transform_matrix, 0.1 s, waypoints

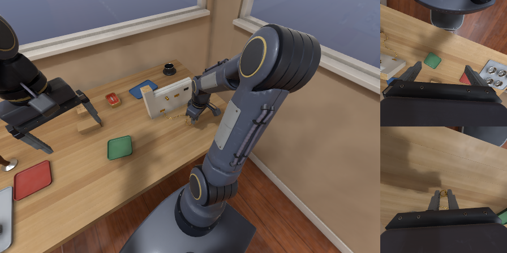R 310 -420 73, 14 1 -99, -9 100 0, 19. L 376 -27 335, 0 0 -100, 0 100 0, 110. Camera 20 -57 644, 39 -45 -80, -75 -66 0
right matrix: -0.986 -0.086 0.140 0.310 -0.085 0.996 0.014 -0.420 -0.141 0.002 -0.990 0.073; gripper: 0.019
left matrix: -1.000 0.000 -0.002 0.376 0.000 1.000 0.002 -0.027 0.002 0.002 -1.000 0.335; gripper: 0.110

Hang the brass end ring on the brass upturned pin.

right matrix: -0.976 -0.038 0.214 0.330 -0.037 0.999 0.008 -0.412 -0.215 0.000 -0.977 0.096; gripper: 0.000
left matrix: -1.000 0.000 -0.001 0.377 0.000 1.000 0.001 -0.027 0.001 0.001 -1.000 0.334
